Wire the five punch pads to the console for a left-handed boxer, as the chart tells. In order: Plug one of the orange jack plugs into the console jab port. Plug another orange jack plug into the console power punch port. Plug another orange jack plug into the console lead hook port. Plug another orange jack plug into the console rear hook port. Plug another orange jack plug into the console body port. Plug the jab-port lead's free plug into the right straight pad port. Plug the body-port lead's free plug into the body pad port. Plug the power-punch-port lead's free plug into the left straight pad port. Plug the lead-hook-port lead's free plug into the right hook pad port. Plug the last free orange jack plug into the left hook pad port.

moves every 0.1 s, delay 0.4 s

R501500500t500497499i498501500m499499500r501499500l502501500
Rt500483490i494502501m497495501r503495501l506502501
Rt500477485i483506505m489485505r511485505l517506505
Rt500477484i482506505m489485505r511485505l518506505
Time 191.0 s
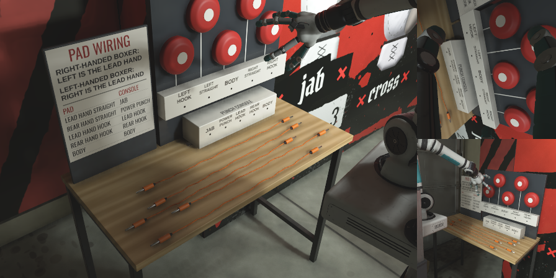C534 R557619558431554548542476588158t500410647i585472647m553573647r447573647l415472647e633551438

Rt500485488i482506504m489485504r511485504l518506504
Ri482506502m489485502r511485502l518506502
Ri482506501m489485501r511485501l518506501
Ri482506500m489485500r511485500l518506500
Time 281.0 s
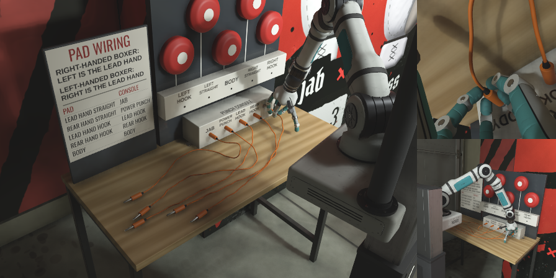C534 R578727631478594527440465572094t500381627i511496648m514518650r486518650l489496647e600589551

Ri485506490m492494497l514506491
hold
hold
R497498503i495502496l504502496
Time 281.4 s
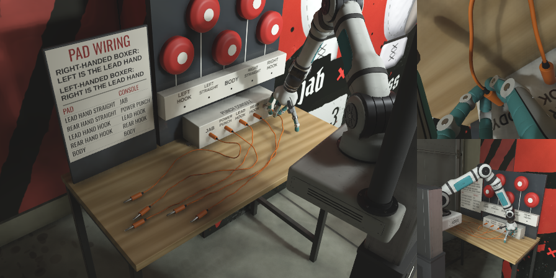C534 R578727631478594527440465572092t500381627i509497648m513517652r486517651l491497648e600589551

R495496506l505502496
R493496509i493504495m492496497r509496497l506504495
R492497510i490508493m492499498r508499498l510508493
R491497511i487513491m493501499r508501499l512513491
R490497513i488516490m492499498r509499498l511516491
hold
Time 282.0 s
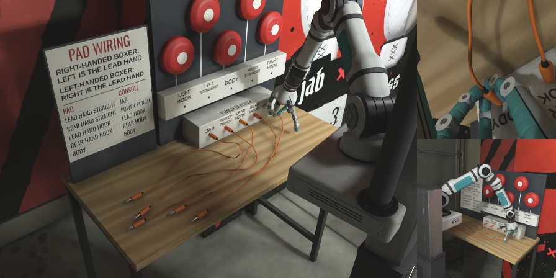C534 R577727632478594526440466573089t500381627i510494648m514513651r486514650l491494647e600589552

R495497506
R498498503
R501498499
R503499496l511512492
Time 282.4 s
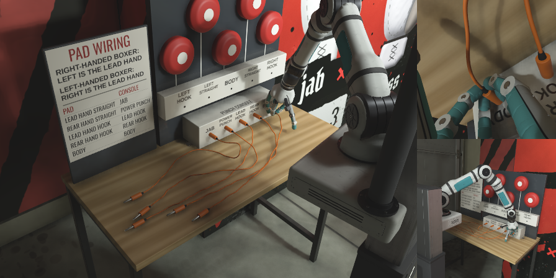C534 R576727634478594525440467573088t500381627i509494647m513513651r486513651l490494647e599591552

R504499495i490509493m491495496r510495496l509508494
R502497497i492504495m491495496r511494495l508503495
Ri492501496l508500496
hold
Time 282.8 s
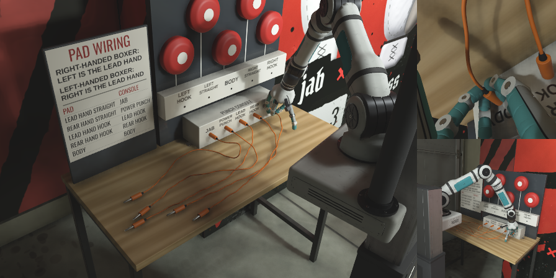C534 R576727633478594526440466573090t500381627i509498646m513515651r486515651l490498647e599590552

R501497498
Ri507498501m505507501r495507501l493498501
Ri507497501m504507500r496507500l493497501
Ri507496501
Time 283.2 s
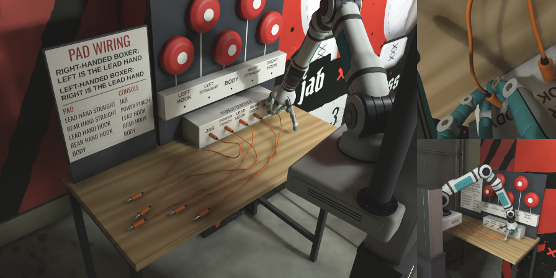C534 R577727633478594526440466573090t500381627i509500646m513515651r487515651l491500646e600590552

Ri507497500m503507499r497507499l493497500
Ri506497500m503506499l494497500
Ri504498500m503505499r498505499l496497500
Ri502498500m502503498r499502498l498498500
Rm500501498
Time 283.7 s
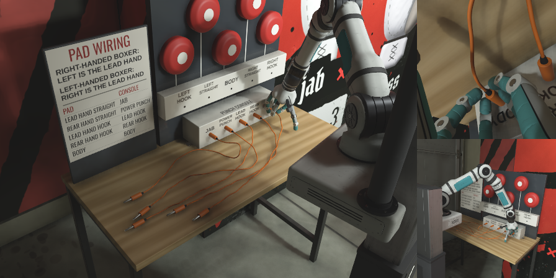C534 R577727633478594527440465572101t500381627i517497647m517522651r482523651l483497647e600589551

Ri500499500m499500498r500500498
Rm499499498r501499498
hold
hold
R502487494
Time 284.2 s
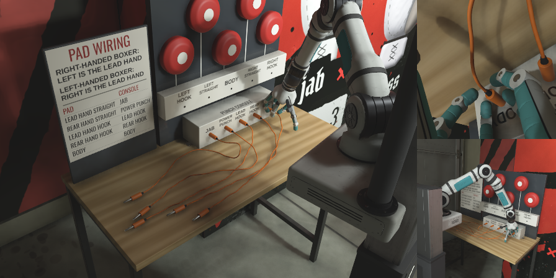C534 R577727633478594526440465572104t500381627i519494647m518525647r482525648l480494646e600589552

R500477487500498500500
R486479474501493499500r500501500
R470487460501488498500
R459493452501486497500
R455496449501485497500
R455497449501484498500
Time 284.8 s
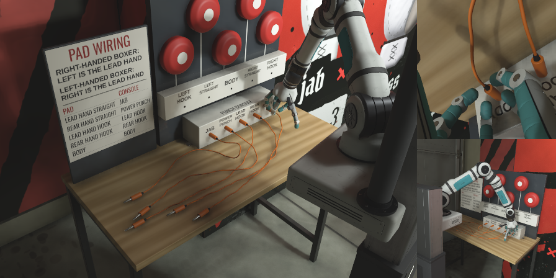C534 R575720627477594526437465569103t500381627i519494647m518525647r482524647l480494646e599582546

R455497449501484498500
R455497450501484498500
R455497450501484498500
R454498451501484498500
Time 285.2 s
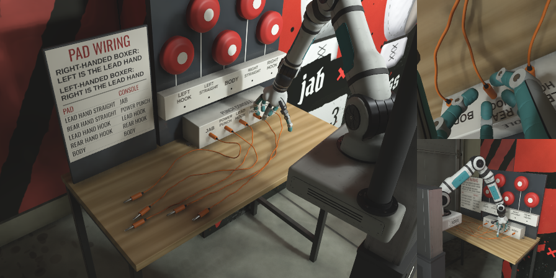C534 R559718608476594523423467555104t500381627i519494647m518525647r482525647l480494646e590574537

R454499451501484499500
R453499452501484499500
R452498453501484499500
R452499454501484500500
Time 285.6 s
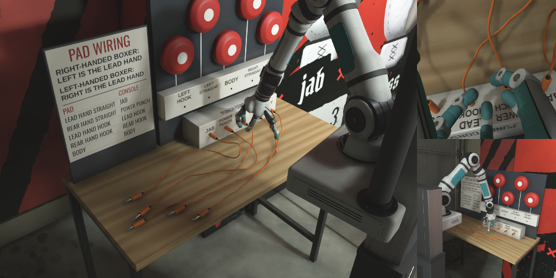C534 R539717586474595519411469534104t500381627i519494647m518525647r482525647l480494646e580570527

R451500455501484501500
R450500455501483501500
R450500456501483501500
R449500457501484501500
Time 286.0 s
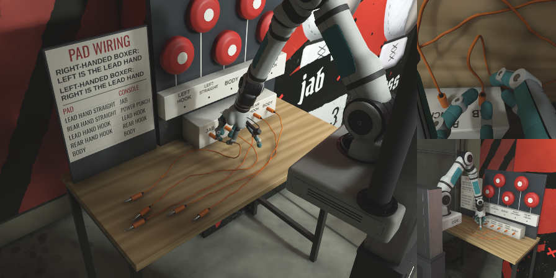C534 R517717564472595515405471511104t500381627i519494647m518525647r482525647l480494646e569570517

R448500458501484502500
R448501458501484502500
R448501458501484502500
R448501459502484502500
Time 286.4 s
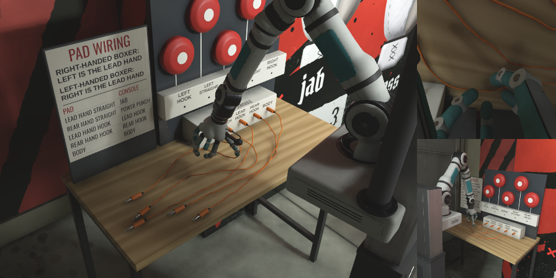C534 R495718544469595510405470486104t500381627i519494647m518525647r482525647l480494646e559572509

R449501459502484502500
R451502461501485503500
R455502465500486503500
R466500474500489502500
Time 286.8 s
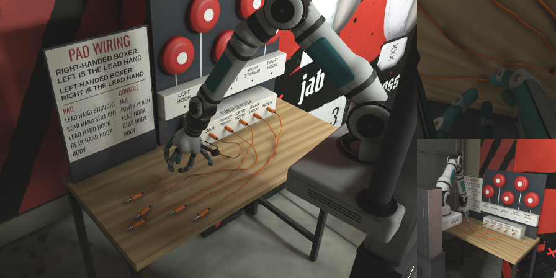C534 R472720525466594504412469463104t500381627i519494647m518525647r482525647l480494646e548578500

R478499482500493501500
R490499491500496501500
hold
hold
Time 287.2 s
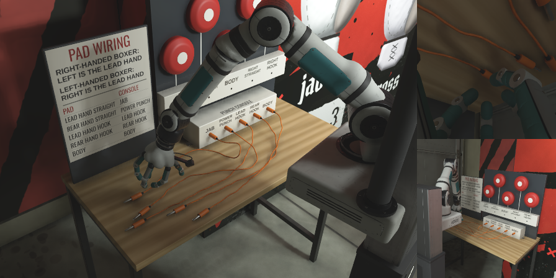C534 R450721507463593498424468443104t500381627i519494647m518525647r482525647l480494646e540586494

hold
hold
hold
hold
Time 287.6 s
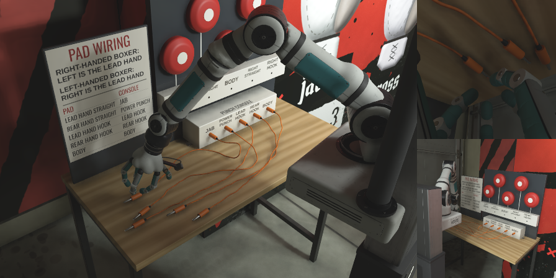C534 R447721505463593496426468440104t500381627i519494647m518525647r482525647l480494646e538587493

R502498502
hold
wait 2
R501503504500500496500
R502508508501499491500
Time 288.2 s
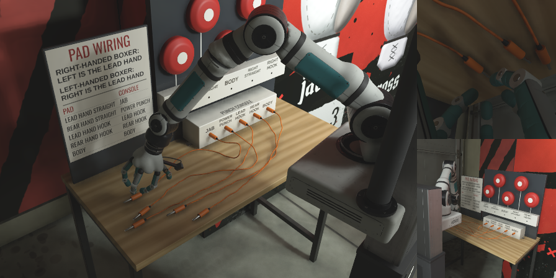C534 R447721505462593496426468441104t500381627i519494647m518525647r482525647l480494646e539587493

R503514514501497486500
R503518518501497482500
R503520519501497482500
R503520515501497485500
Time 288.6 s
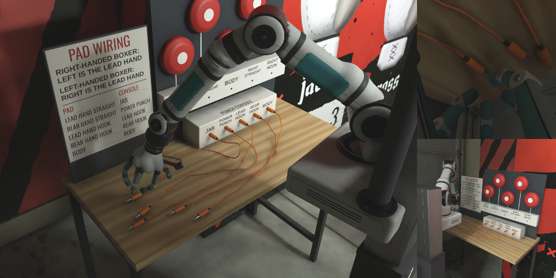C534 R447722506466594496425471440104t500381627i519494647m518525647r482525647l480494646e537590494

R502518509501499491500
R502514503501500496500
R501507500
hold
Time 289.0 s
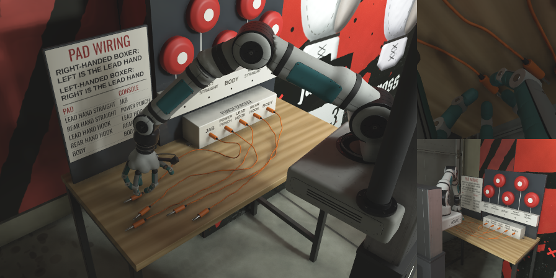C534 R449731514491600497423491436104t500381627i519494647m518525647r482525647l480494646e530604498

hold
hold
hold
Ri493502500m496494501r505493500l507502500
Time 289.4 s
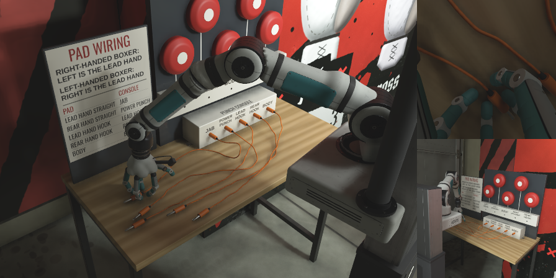C534 R449736515498600498423497436104t500381627i519494647m518525647r482525647l480494646e528609498

Rr504494501
Ri493502500m495493500r505493500l507502500
Rm495493499r504494499
Rm493491497r506491498
Rm491492497r507492498
Rm489492496r509493497
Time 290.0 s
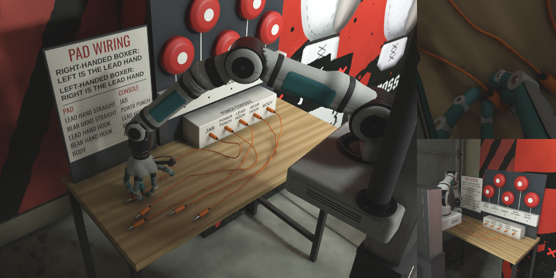C534 R449736515497600498423497436097t500381627i515496647m515521648r485520648l485496647e528609498

Rm487494495r513494495
Rm486497494r516497493
Rm487502495r515500494l501500500
hold
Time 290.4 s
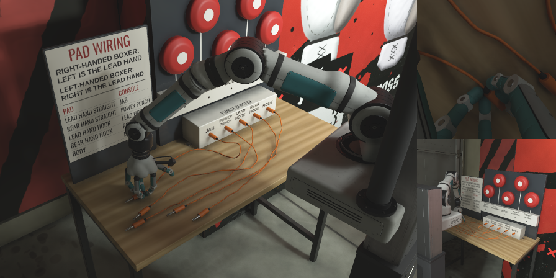C534 R449736515497600498423497436089t500381627i512496647m513513647r486513648l488497647e528609498

hold
Rm496503500r504503499
Rm494504499r506503499
Rm492504499r509504498
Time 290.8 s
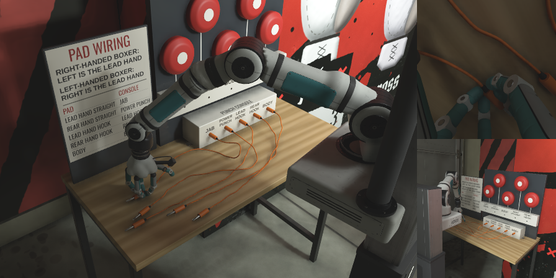C534 R449736515497600498423497436087t500381627i512496647m513512647r487513647l488496647e528609498

R502498500m489503498r512502497
R502497500m487500496r514499495
R501494500m484496495r516495494
R501488500
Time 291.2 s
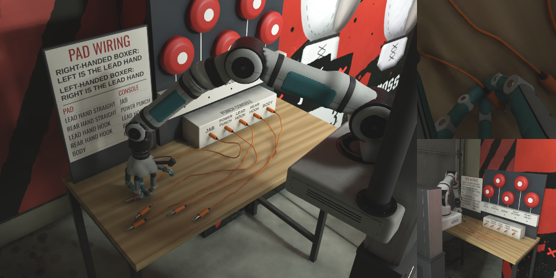C534 R449736515497600498423497436092t500381627i512496647m514516647r486516648l488496647e528609498

R502482500
R503478500m497496498r503496498
R502480501m495494496r505493497
R502489501m494494495r507491495
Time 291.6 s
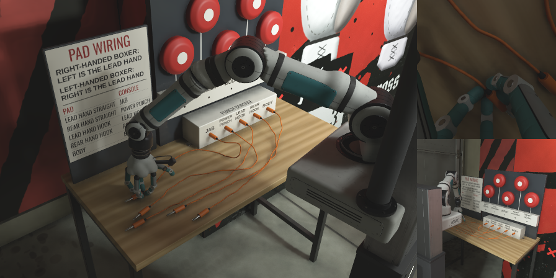C534 R449735515497600498423497436093t500381627i512496647m513518648r487518648l489496647e529607498

Rm491495495r510491494
R501499500m489497495r513494494
Rm486500496r515498495
R502498500
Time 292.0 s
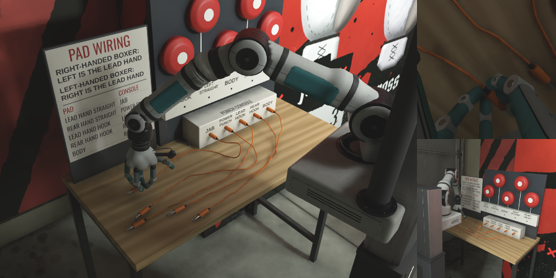C534 R449727515497600498423496436090t500381627i512496647m514514647r486514647l489496647e531602497

R509495504500502501500
R518491511500506502500
R530485519500510504500m496503501r504505500
R541481526501514505500m494504501r506508500
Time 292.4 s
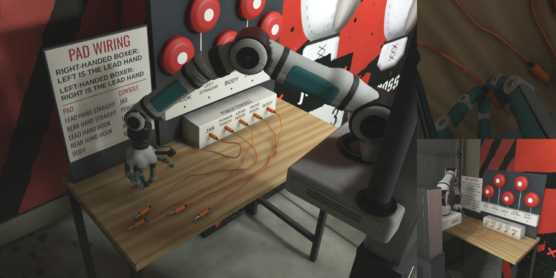C534 R449727515497600498423497436087t500381627i512496647m513513646r487512646l489496647e531602497

R548477530501516506500m491505501r508510500
R551476532501517506500m488503498r510507498
R551477533501518505500m486500495r512501496
R551478533501518505500m486498494r514494494
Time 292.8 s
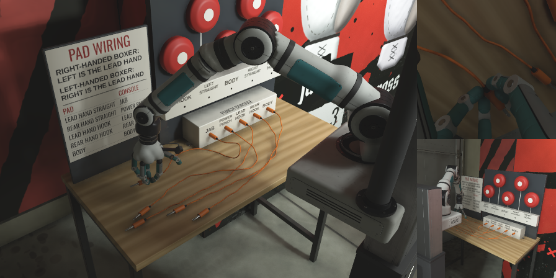C534 R459722522493600499417493445089t500381627i512496647m514515647r487514647l489496647e539590501

R551478534501518505500
R550479535500518505500
R550481537501517505500
R549482538501517504500
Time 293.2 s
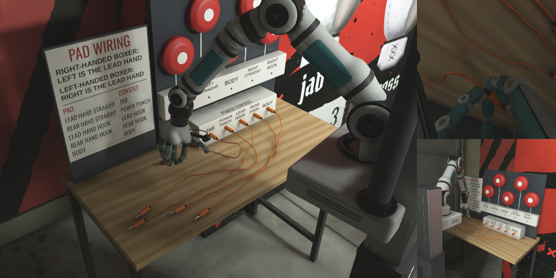C534 R483711538483598504405485472096t500381627i512496647m512519649r487522648l488496647e555574505

R549483539501518504500
R548484541501518503500
R547486542501518503500r514496495
R546488543500517503500
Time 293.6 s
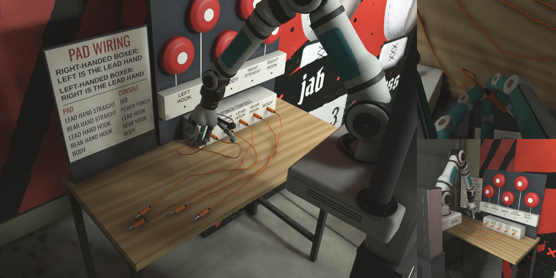C534 R501704552477597509403478494095t500381627i512496647m513518648r487521648l489496647e571564508

R545489545500517502500
R544491547501517501500
R543493548501517501500
R542494548500517501500
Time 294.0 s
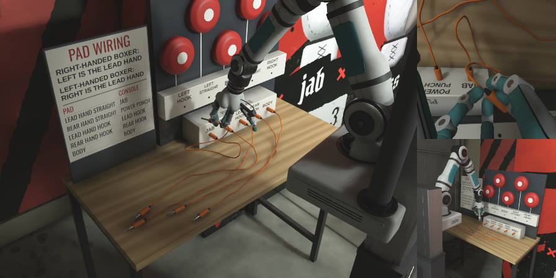C534 R522698571475595516406472521095t500381627i512496647m512518648r487521648l489496647e583560511

R541494549500517501500
R541495548500517501500
R538496548498516499500
R533498547495515497500
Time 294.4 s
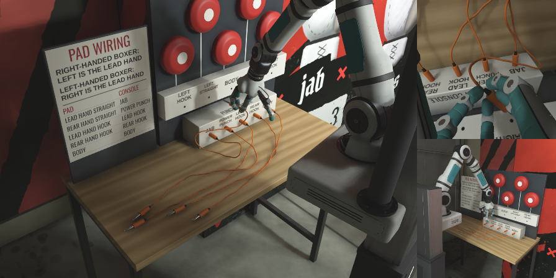C534 R543694595478595523417469547095t500381627i512496647m512519648r487521648l489496647e589561517

R522501541490512494500
R511504533486508492500
R504504523486505493500
R502503515489504495500
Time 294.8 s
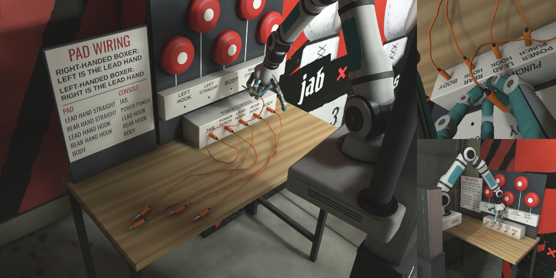C534 R559692616484596523431472566095t500381627i512496647m513519648r487521648l489496647e593566528

R502500507495502497500
hold
hold
hold
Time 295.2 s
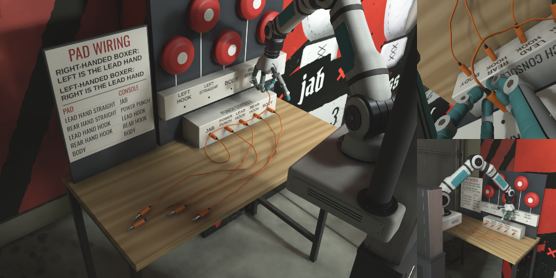C534 R562694627495600506435492576095t500381627i512496647m513519648r487521648l489496647e591579541

R500500500500500500500
hold
R500499499500501500500
R501499500500503500500
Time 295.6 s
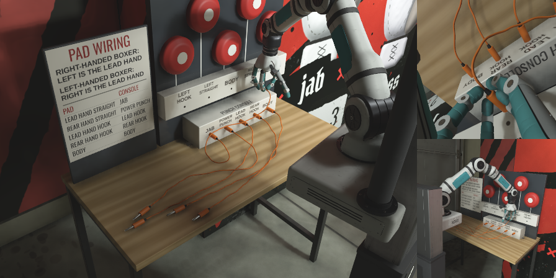C534 R562694628497600504436495577095t500381627i512496647m513519648r487521648l489496647e590579542

R502500501500504500500
R503501502500505500500
R503500502499506499500
R503500502499506499500
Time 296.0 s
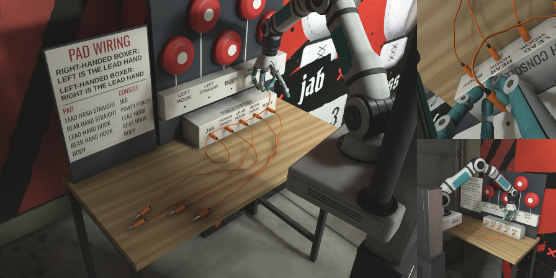C534 R562695628497600503438495578095t500381627i512496647m513519648r487521648l489496647e590580542

R502500503500505500500
R500500504500505500500
R499500504500504500500
R497500505
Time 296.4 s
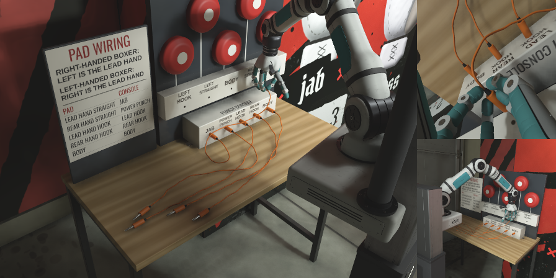C534 R563695629498600503443497582095t500381627i512496647m513519648r487521648l489496647e590581543

R496499505502500501500
R497500503507500504500
R497501502512500507500
R496500503513500508500
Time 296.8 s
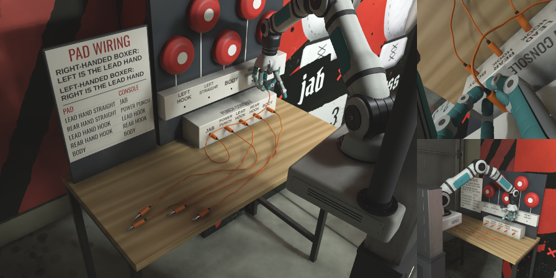C534 R563696631498600502449497586095t500381627i512496647m513519648r487521648l489496647e590583545

R495500506513500507500
R494501507512500507500r514500496l500502500
R495499506510500506500m487506498r513504498l501503499
R498496503m488510500r513507499l503503498
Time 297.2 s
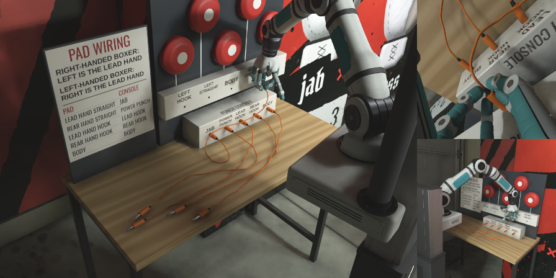C534 R561697633491599514449484585092t500381627i512496647m513516647r487519648l489495647e591579542

R499495501i499501499l504504497
R499497501i498502498m488508499r514501496l506505495
R499498501i498501499l507504495
hold
